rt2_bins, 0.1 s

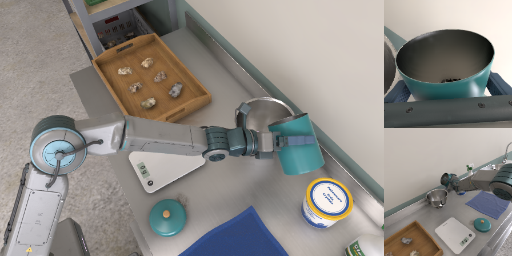R 815 -22 204, 91 -36 -20, -5 -59 81, 104. Camera 408 -275 872, 23 53 -81, 87 -50 -7

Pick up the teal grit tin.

0 130 132 129 112 132 131 37
